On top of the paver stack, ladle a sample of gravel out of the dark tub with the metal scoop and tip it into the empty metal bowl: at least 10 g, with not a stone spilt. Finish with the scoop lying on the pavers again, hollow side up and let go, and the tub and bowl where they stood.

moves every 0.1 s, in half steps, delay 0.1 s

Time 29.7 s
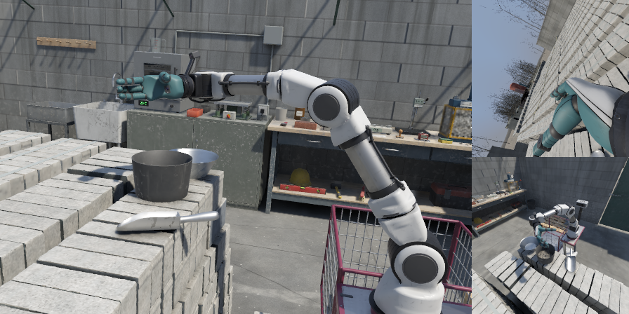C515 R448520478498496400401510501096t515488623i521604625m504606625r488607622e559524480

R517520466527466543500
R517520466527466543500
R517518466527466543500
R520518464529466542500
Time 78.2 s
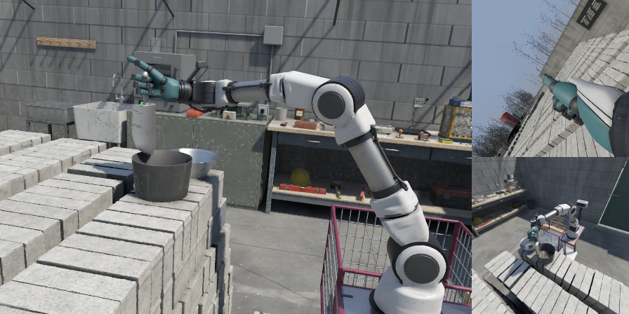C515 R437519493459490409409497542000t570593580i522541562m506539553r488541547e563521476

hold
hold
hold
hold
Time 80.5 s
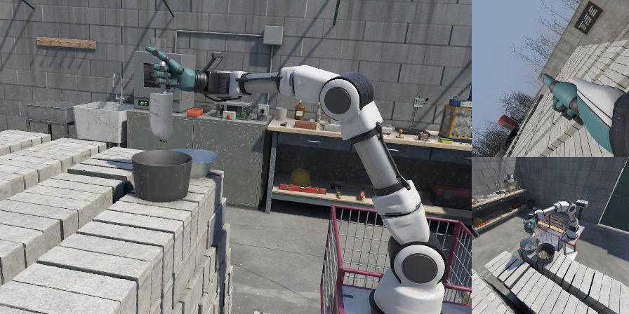C515 R449512508455490411411498545000t570593580i522541562m506539553r488541547e570518480

R555496582500504500500
R553496580500504500500
R550502579500504500500
R542508570500504500500
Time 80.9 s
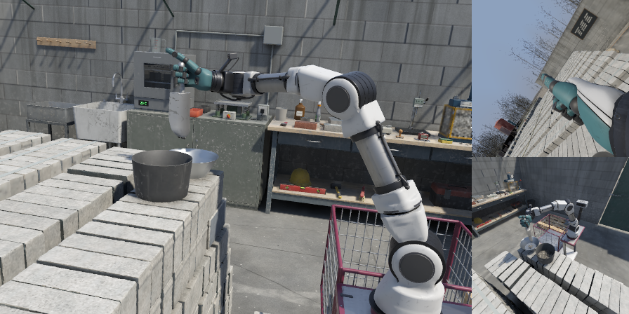C515 R459512524452490413413498548000t570593580i522541562m506539553r488541547e572518485

R520522552
R502538538
R487550527
R485552521
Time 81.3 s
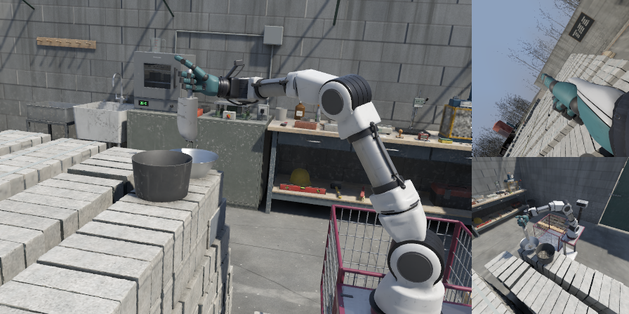C515 R460519532451490413413498549000t570593580i522541562m506539553r488541547e569521490

R484552519
R486548518
R489544515
R494540511
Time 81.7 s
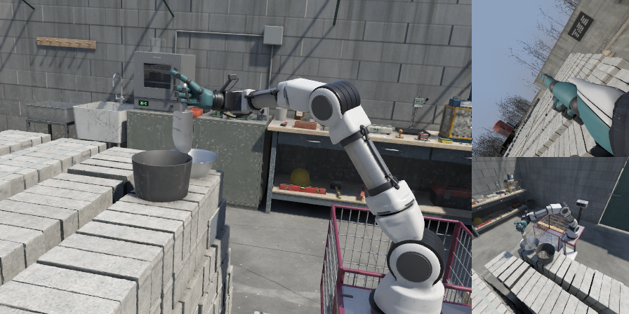C515 R456530536451490413413498549000t570593580i522541562m506539553r488541547e565525493

R497536510
R497534510
R497532508
R498528505
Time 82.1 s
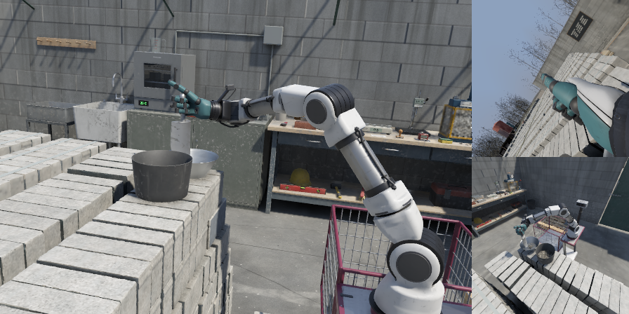C515 R455538537451490413413498549000t570593580i522541562m506539553r488541547e562527495

R501520504
R501516504
R500512504498502494500
R495508508493502492500
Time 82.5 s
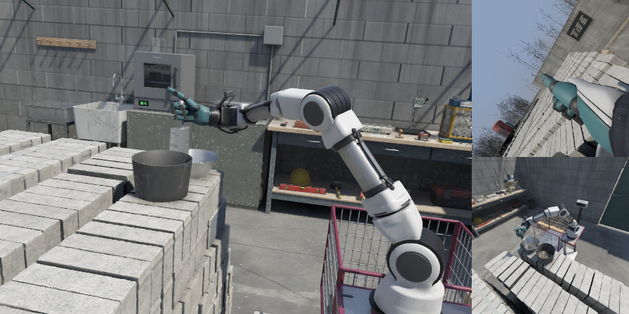C515 R454542538451490413413499549000t570593580i522541562m506539553r488541547e561528496

R492502512489500489500
R487504516485500484500
R486504518482500481500
R483508524479500480500
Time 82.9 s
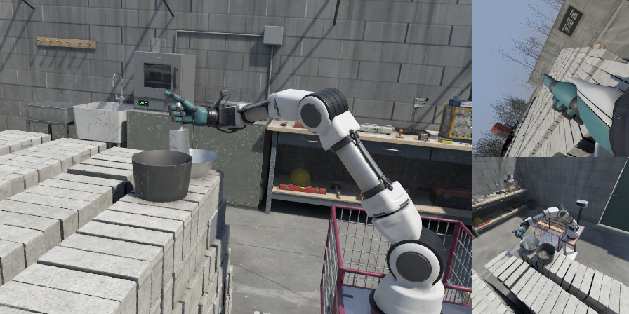C515 R451543540450487414414512549000t570593580i522541562m506539553r488541547e560530497

R479512528476500477500
R477518528475502475500
R475522529473502474500
R477526528474502476500
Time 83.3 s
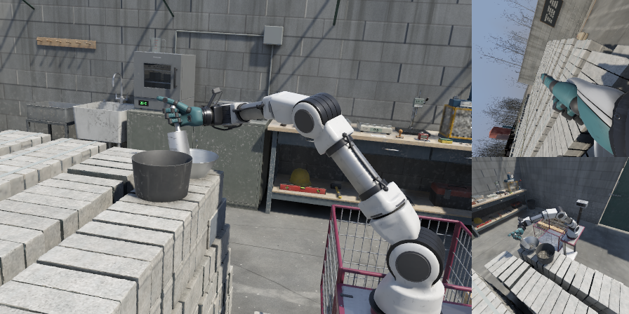C515 R445547546447482417418537544000t570593580i522541562m506539553r488541547e556535501

R480528527474502478500
R486524520478502481500
R492522514481502484500
R497520508484500487500
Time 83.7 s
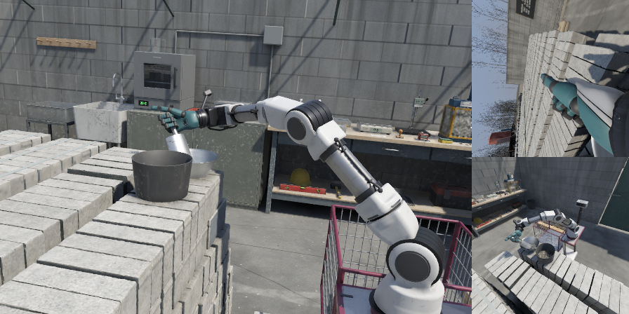C515 R442551549444479420425553539000t570593580i522541562m506539553r488541547e553540505

R500516506487500490500
R501510504491500493500
R511492496497502499500
R520474486502502506500
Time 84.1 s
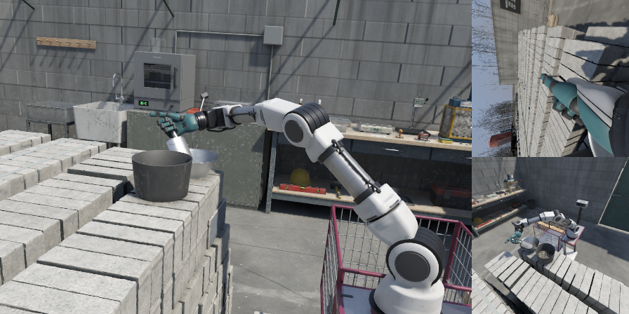C515 R443553549442477421428560536000t570593580i522541562m506539553r488541547e553540505

R529452476511500513500
R533440470518500519500
R543426462525500527500
R553418454529500532500
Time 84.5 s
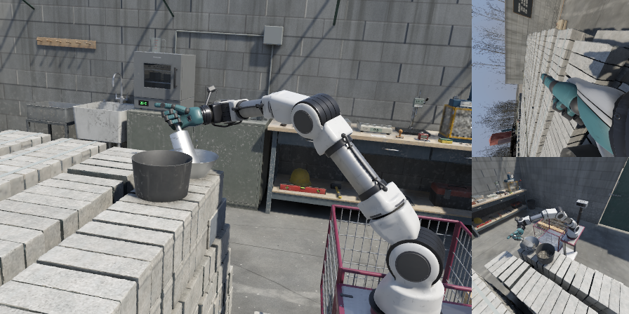C515 R450541542446480419420542543000t570593580i522541562m506539553r488541547e559531498

R560420449533500535500
R562424444535500534500
R561434442535498534500
R565442441535498534500
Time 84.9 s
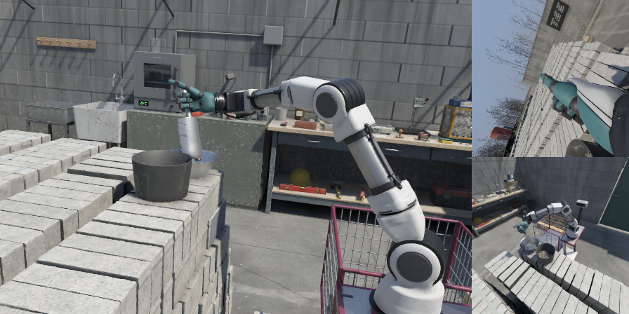C515 R462527530450487414414511549000t570593580i522541562m506539553r488541547e571520489

R567458440535498534500
R572466436535500536500
R571478438533500536500
R568486437533498535500
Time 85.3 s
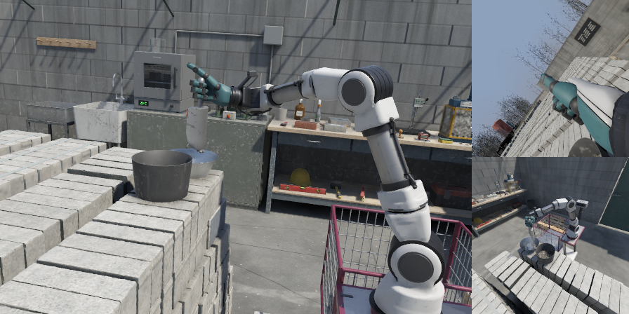C515 R476522517451496413415477548000t570593580i522541562m506539553r488541547e583512480

R566494438535498534500
R567498440535498536500
R566506442535498536500
R558510450532498533500
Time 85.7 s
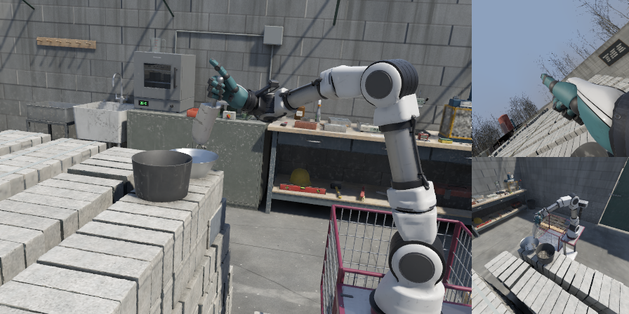C515 R489523504451505413425447539000t570593580i522541562m506539553r488541547e593508474

R543510462524500523500
R528506478517500515500
R514502492
hold
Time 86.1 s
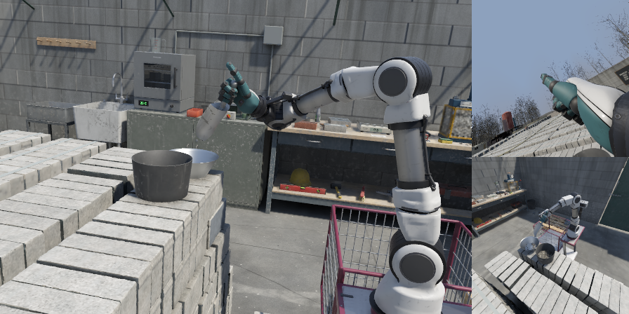C515 R493525500450509414430436533000t570593580i522541562m506539553r488541547e597506472

hold
hold
hold
hold
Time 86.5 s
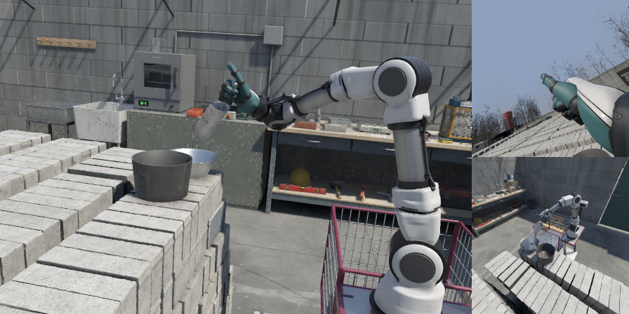C515 R493525500451509413430436533000t570593580i522541562m506539553r488541547e597507472

R500498496503498501500
R495498487503498503500
R487500471505498507500
R480502454507498508500
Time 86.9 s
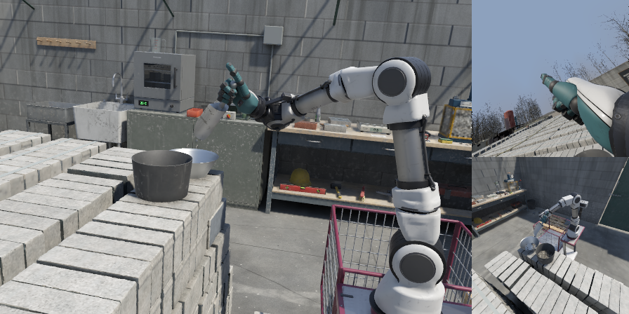C515 R491525497451510413431434531000t570593580i522541562m506539553r488541547e596507472

R472504438510496509500
R468504429511494511500
R464506428511494513500
R464506428511496513500
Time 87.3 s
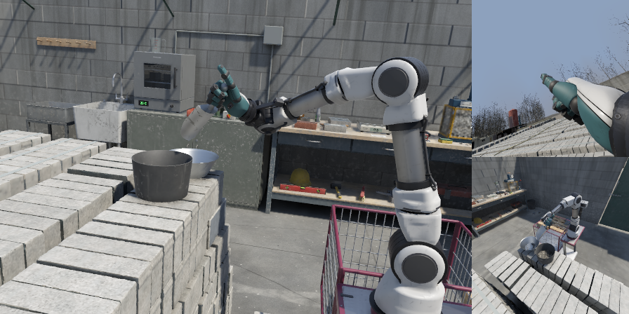C515 R483527481454513412436427523000t570593580i522541562m506539553r488541547e594507469

R463506426511496513500
R463506426511496513500
R467508436511496511500
R474504448508496510500
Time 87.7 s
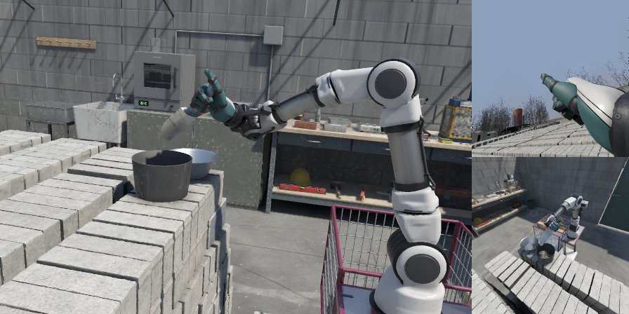C515 R476529468455515412441421516000t570593580i522541562m506539553r488541547e590508467

R483502466
R491500482503498503500
hold
R502496499
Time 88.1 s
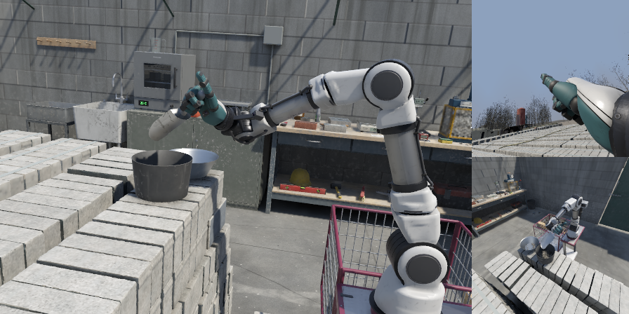C515 R473530463456516412443419513000t570593580i522541562m506539553r488541547e587508467

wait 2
R504490516497502499500
R504482533493504494500
R506470564485506484500
R505460590478510476500
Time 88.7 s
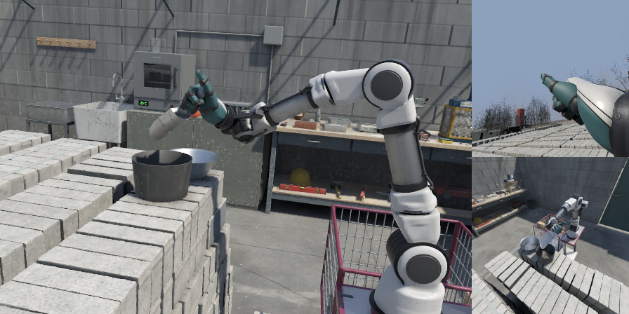C515 R473528466455515412441421517000t570593580i522541562m506539553r488541547e589508468

R502456611473512474500
R500458616472512472500
R497464621471512470500
R497466626471512470500
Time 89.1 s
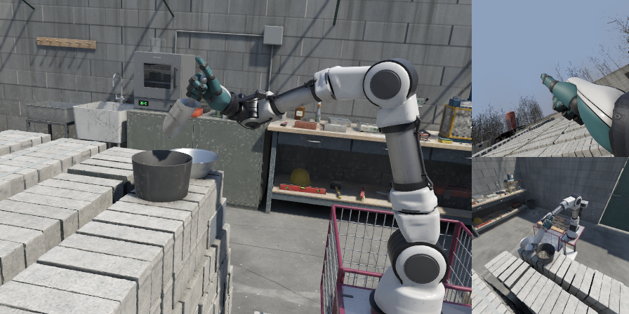C515 R473520489451507413429439535000t570593580i522541562m506539553r488541547e589508471

R494472624472512472500
R494480622472512472500
R484500609473510474500
R474518594474506478500
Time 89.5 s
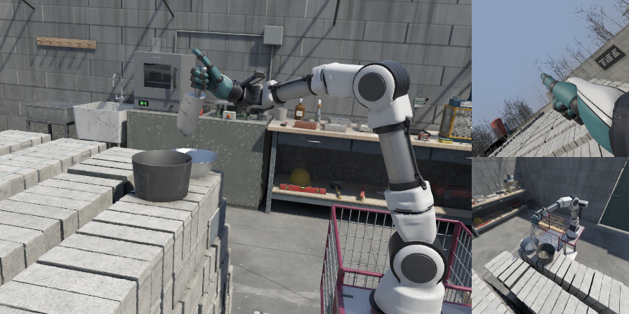C515 R470515516444500417422466552000t570593580i522541562m506539553r488541547e584511477

R462536575475504480500
R459546565476502482500
R458552557478502481500
R460552552478500483500
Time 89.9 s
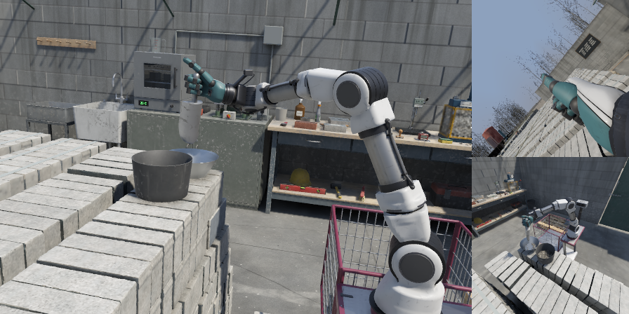C515 R462524530443494418419487557000t570593580i522541562m506539553r488541547e573517485

R469546542484500487500
R479540534487502490500
R484536525490502491500
R485536523490500491500
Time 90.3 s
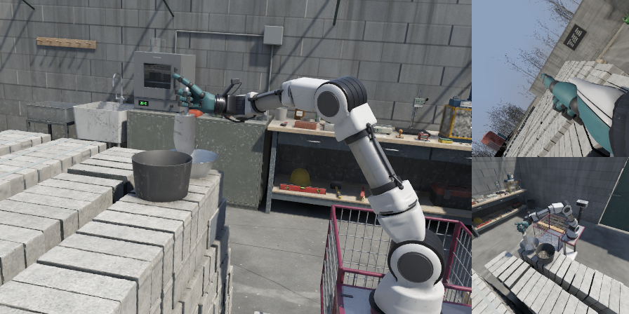C515 R456533537442490419419499558000t570593580i522541562m506539553r488541547e567522490

R485536523490500491500
R487532522491500493500
R491526516492500495500
R494520511494500496500
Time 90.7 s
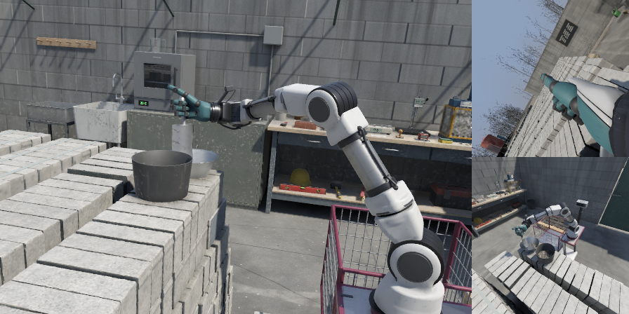C515 R452541541442488420419508558000t570593580i522541562m506539553r488541547e563526493

R494514511493502494500
R491512516490502491500
R488510520484500487500
R485512523480500482500
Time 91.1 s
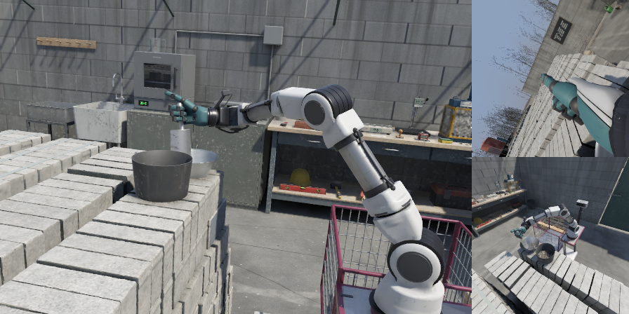C515 R451543543440486421420515558000t570593580i522541562m506539553r488541547e561528495

R484516525478500481500
R484518525476500482500
R486522525476500482500
R487524522476502482500
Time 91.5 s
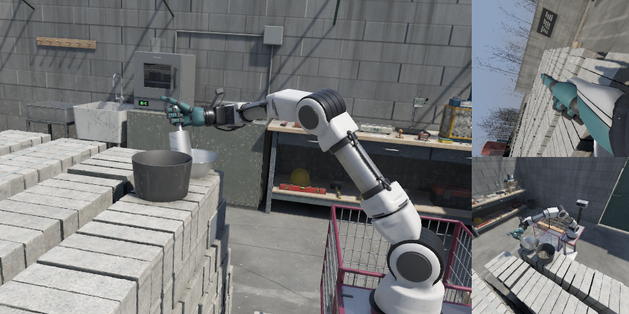C515 R447546548439483423423534553000t570593580i522541562m506539553r488541547e558532498

R488524520476502483500
R486524520476502483500
R488520520476500483500
R488514520477500485500
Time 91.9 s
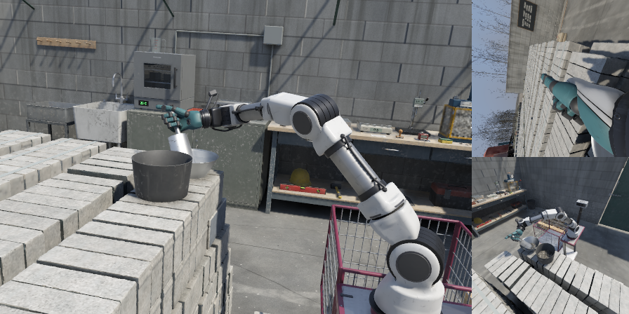C515 R443551552436479426429552547000t570593580i522541562m506539553r488541547e555536502

R490508519479502485500
R488506520478502483500
R485508523472500479500
R481514529469500475500
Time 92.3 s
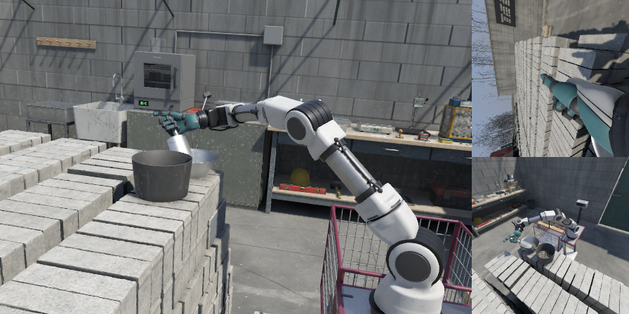C515 R440553556433476430436567538000t570593580i522541562m506539553r488541547e552541506

R481518529469500475500
R487512522472500479500
R498488507491500493500
R513458491510500509500
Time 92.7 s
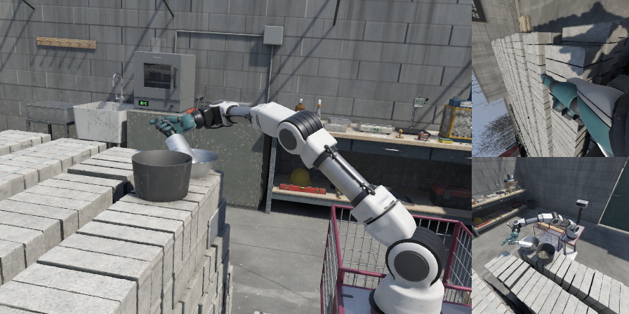C515 R436557561429473435448582522000t570593580i522541562m506539553r488541547e549549511

R528428472528500523500
R538420460538500531500
R544418449543502535500
R549424444543500535500
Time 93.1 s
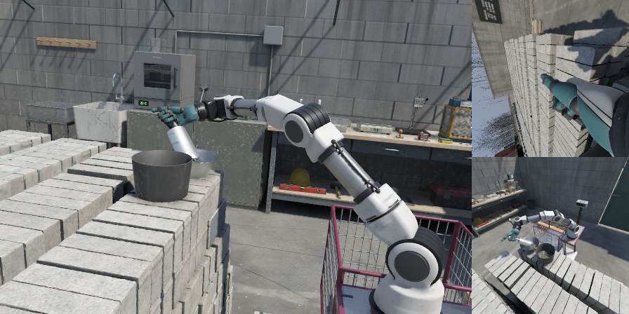C515 R443542553434476429433562541000t570593580i522541562m506539553r488541547e556535502

R552426441543500535500
R554426440543500535500
R556426435544500537500
R558432435543498535500
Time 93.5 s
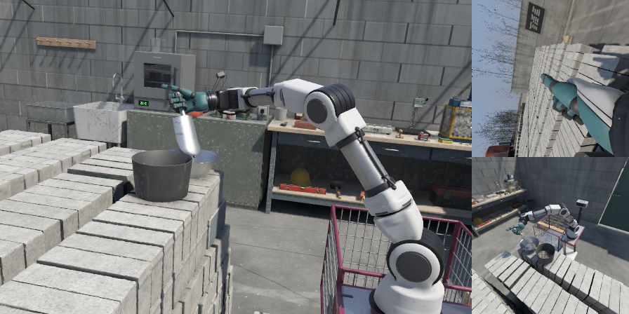C515 R452529542438482423423534554000t570593580i522541562m506539553r488541547e568522491

R561440431544498537500
R561450429544498537500
R556462423542498535500
R550472412541496534500
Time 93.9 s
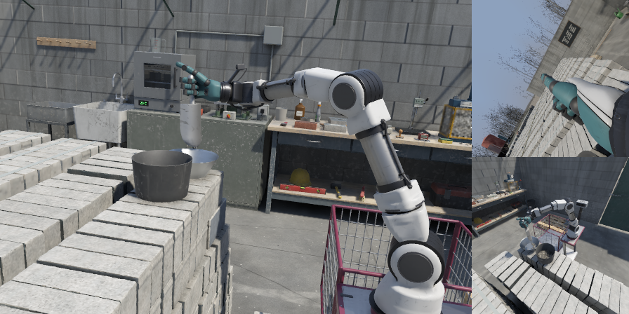C515 R464519527442491419419496558000t570593580i522541562m506539553r488541547e580513481

R539484391540494536500
R525498377538490537500
R518510369537488535500
R515516368537488535500
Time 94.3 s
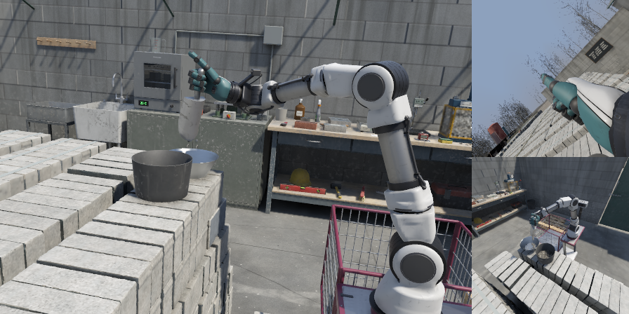C515 R471518500448501415423456546000t570593580i522541562m506539553r488541547e588509473

R516522374535488536500
R514530375536486538500
R511536384535488536500
R507538396534488532500
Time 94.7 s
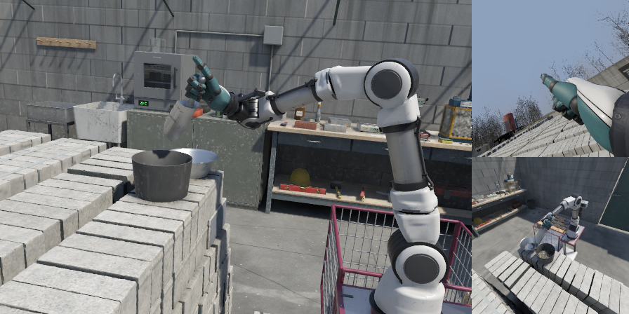C515 R473524474454510412435429526000t570593580i522541562m506539553r488541547e590508468

R505528425526490524500
R504518454517494515500
R504506483
hold
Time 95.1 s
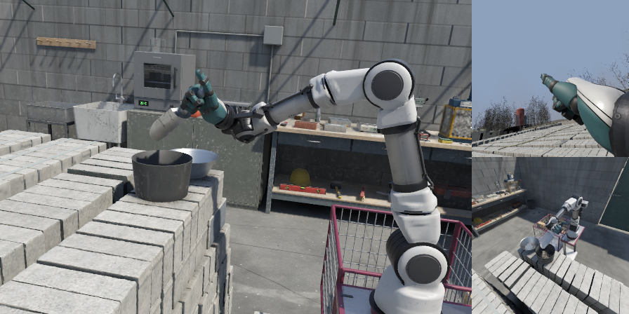C515 R474529463456516412443419514000t570593580i522541562m506539553r488541547e588508466

R503498503503498501500
hold
hold
hold
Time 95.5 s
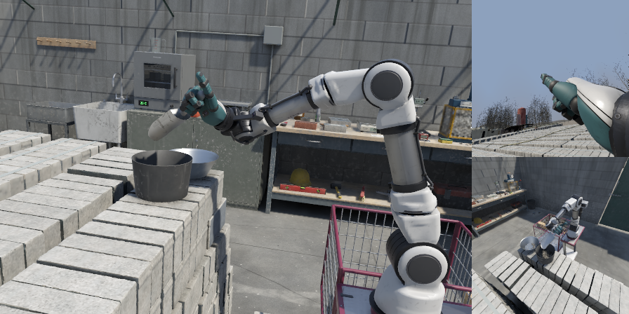C515 R474530462456516412443419513000t570593580i522541562m506539553r488541547e587508467

hold
R503494503
hold
hold
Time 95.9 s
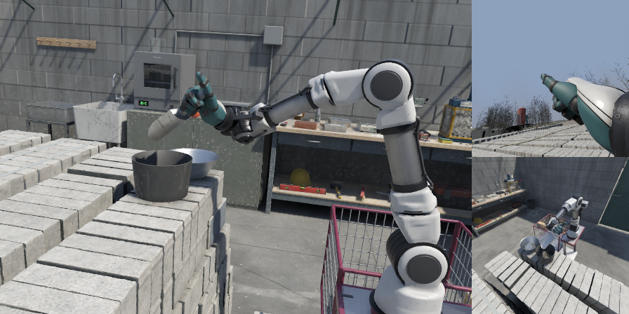C515 R474530462456516411443419513000t570593580i522541562m506539553r488541547e587508467

hold
R506494500504502505500
R511494496506502510500
R523492487514500518500
R531494480523498527500
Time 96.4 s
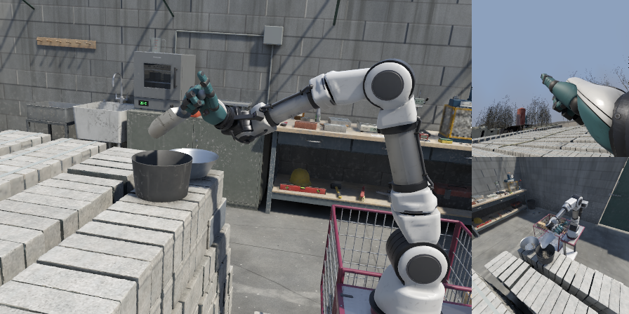C515 R475529461455517413449415509000t570593580i522541562m506539553r488541547e588508466

R536494476531500535500
R534496476535500540500
R529500480536500542500
R523506487536498544500
